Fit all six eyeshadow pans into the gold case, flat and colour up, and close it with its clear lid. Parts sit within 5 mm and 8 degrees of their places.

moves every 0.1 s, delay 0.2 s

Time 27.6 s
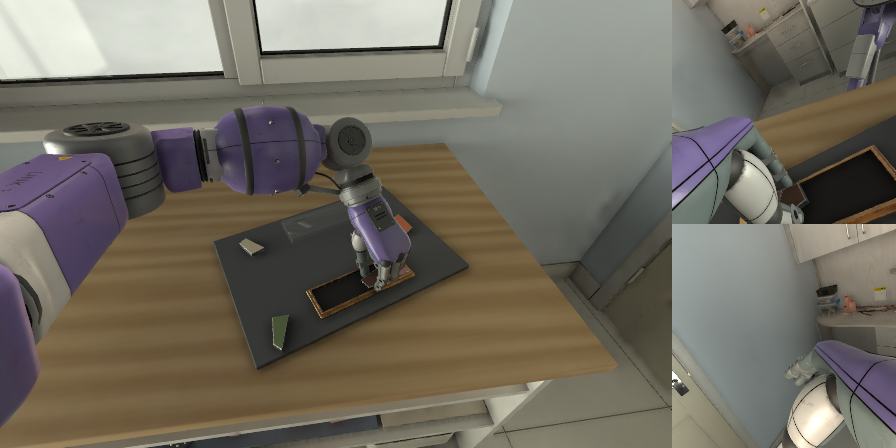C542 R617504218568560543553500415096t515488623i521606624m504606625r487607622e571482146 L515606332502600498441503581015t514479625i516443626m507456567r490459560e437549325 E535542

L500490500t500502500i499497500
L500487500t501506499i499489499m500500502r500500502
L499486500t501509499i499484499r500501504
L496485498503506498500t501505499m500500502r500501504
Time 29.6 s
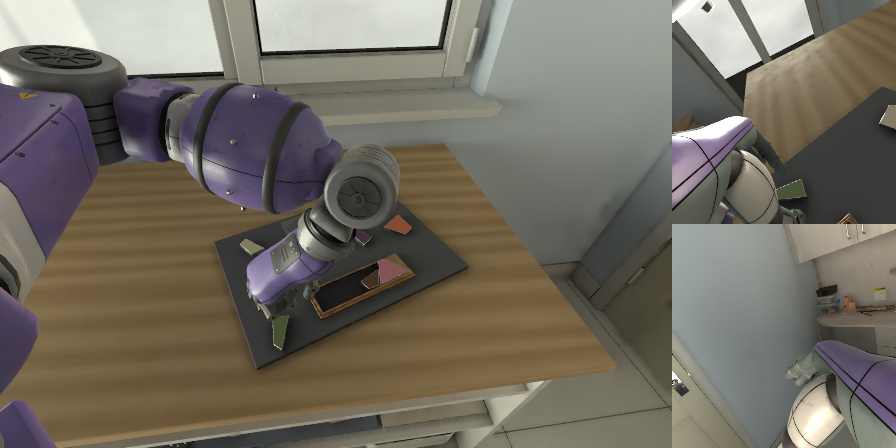C542 R617505218568560543553500415096t515488623i521606624m504606625r487607622e571483147 L480597315502600508598497519026t515482624i515424625m507456574r490460566e437528327 E535542

L499503500497503501500
hold
L500501500
L500502500t500498500i500503500
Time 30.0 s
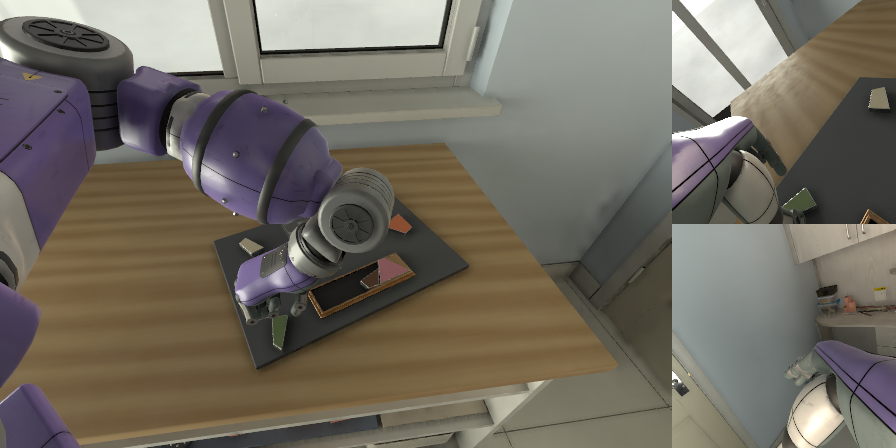C542 R617504218568560543553500415096t515488623i521606624m504606625r487607622e571482146 L478600314498600500600502506026t515482624i515424625m507456574r490460566e438527327 E535542

L500510499t500495500i500505500
L500518499i500505500
L500519500t500496500i500505500
L500514500t500496500i500505500
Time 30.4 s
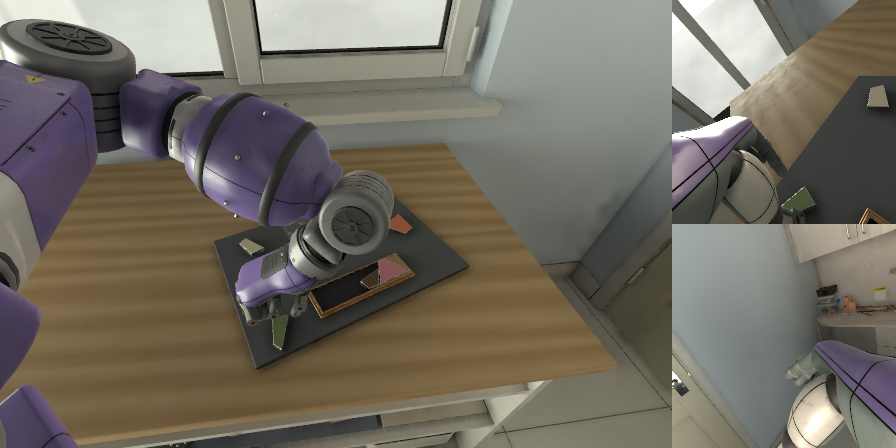C542 R617504218568560543553500415096t515488623i521606624m504606625r487607622e571482146 L478602314498600500600502506022t515479624i515428625m507456574r490460566e439529327 E535542

L500509500t500496500i500505500
L500505500t500496500i500505500
Lt499496500i500505500
Lt500496500i500505500
